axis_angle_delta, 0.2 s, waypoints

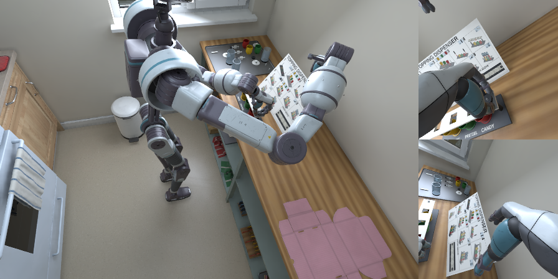R 724 -194 1230, 1 -1 -100, 64 77 0, 119, tips 21 -14 152, 30 130 154, 6 130 155. L 521 -141 978, 0 0 -100, -100 6 0, 26, tips 22 -34 153, 30 -81 155, 6 -80 154. Base. Camera -134 -870 2012, 24 51 -83, 94 -34 7

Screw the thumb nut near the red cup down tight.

right position: 0.0 0.0 0.0; thumb: 0.0 0.0 0.0; index: 0.0 0.0 0.0
left position: 0.0 0.0 0.0; gripper: 1.9; thumb: 0.0 -0.2 0.0; index: 0.0 0.5 0.0; middle: 0.0 0.5 0.0
base: 0.0 0.0 0.0
